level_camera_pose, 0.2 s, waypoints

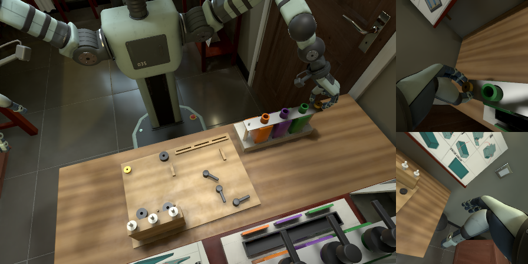R -419 397 271, 1 100 -1, -1 -1 -100, 81, tips 13 -10 103, 18 89 104, 3 90 105, -11 90 102. L 388 600 489, -1 100 1, -90 -1 43, 24, tips 13 -21 104, 20 -58 105, 5 -58 105, -8 -34 55. Base. Camera 1536, -3 84 54, 100 3 0
R395599318501600499499499400081t500500500i500500500m500500500r500500500 L597650372499600501410499543024t500500500i500500500m500500500r500500500 B500500500

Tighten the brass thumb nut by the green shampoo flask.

R395600317501600500499500400081 L597650371500600501403500526017t500498500i500504500m500505500
